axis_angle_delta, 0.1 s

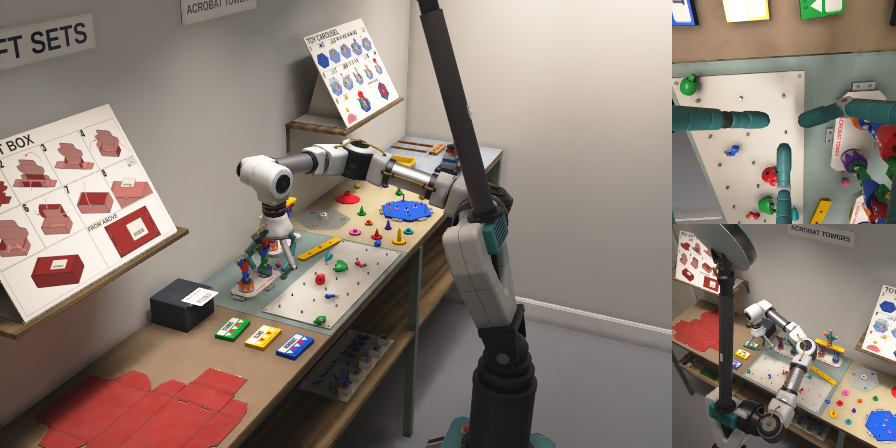R 575 139 75, 2 -9 -100, 81 -59 7, 32, tips 0 -22 167, 19 11 167, -19 11 167. Camera -229 1682 1002, 35 -84 -40, -92 -39 0

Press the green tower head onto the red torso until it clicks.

position: -5.7 1.9 -2.0; rotation: -0.19 0.17 0.97 12.9; gripper: 3.2; thumb: 0.0 0.0 0.0; index: 0.0 0.0 0.0; middle: 0.0 0.0 0.0
